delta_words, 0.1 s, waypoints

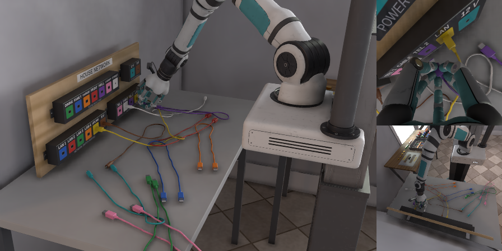R -162 640 1615, -51 84 18, 79 55 -28, 17, tips 0 -20 145, 13 -5 146, 9 12 145, -11 10 145, -12 -4 146. Base. Camera 707, 1 41 91, 100 -3 0

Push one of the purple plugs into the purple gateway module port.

R left 4 away 1 tipaway 0 open 5t500526482i461514463m477469467r525471466l539513462 B500500500
